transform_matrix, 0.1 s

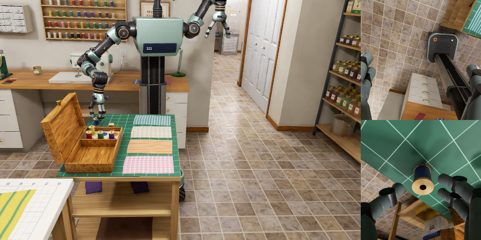R 382 -454 914, 13 -18 -97, 82 57 0, 47, tips 0 -33 146, 12 32 147, -12 32 147. L 314 326 1371, 0 0 -100, 0 -100 0, 126, tips 0 75 145, 12 -74 147, -12 -74 147. Base. Camera 2010 -467 1582, -87 29 -40, 30 95 3
right matrix: -0.559 0.819 0.127 0.382 0.798 0.573 -0.185 -0.454 -0.224 -0.002 -0.975 0.914; gripper: 0.047; thumb: 0.000 -0.033 0.146; index: 0.012 0.032 0.147; middle: -0.012 0.032 0.147
left matrix: 1.000 0.000 -0.002 0.314 0.000 -1.000 0.000 0.326 -0.002 0.000 -1.000 1.371; gripper: 0.126; thumb: 0.000 0.075 0.145; index: 0.012 -0.074 0.147; middle: -0.012 -0.074 0.147
base: 0.000 0.000 0.000

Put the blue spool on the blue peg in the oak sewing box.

right matrix: -0.559 0.819 0.127 0.383 0.798 0.573 -0.185 -0.454 -0.224 -0.002 -0.974 0.900; gripper: 0.048
left matrix: 1.000 0.000 -0.001 0.315 0.000 -1.000 0.000 0.326 -0.001 0.000 -1.000 1.371
